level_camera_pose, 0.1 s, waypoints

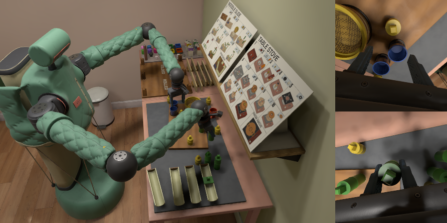R 205 1018 971, 39 92 7, 15 1 -99, 32. L 22 1026 1251, 0 100 0, -90 0 -43, 70. Camera 1155, -3 66 75, 100 4 0
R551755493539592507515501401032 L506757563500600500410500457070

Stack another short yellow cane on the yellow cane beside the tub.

R540752501537592510522502402000 L501756574500600500409500458075
